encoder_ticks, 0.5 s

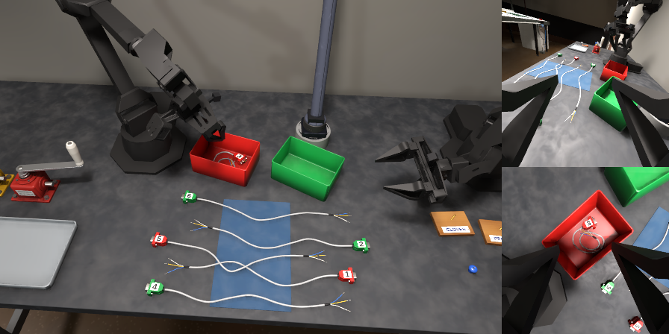R joints 49 -30 136 25 71 97, 131 -263 949, -25 32 -91, 81 58 -2, 64. L joints 41 -2 147 128 58 37, 253 125 958, 12 -98 -14, -98 -14 16, 66. Camera 770 -136 1561, -65 -4 -76, -6 100 1
2610,1701,3598,2331,2859,3149,64,2509,2023,3717,3500,2705,2466,66

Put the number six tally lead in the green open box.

2627,1811,3557,2371,2743,3173,63,2431,1943,3698,3432,2642,2584,66
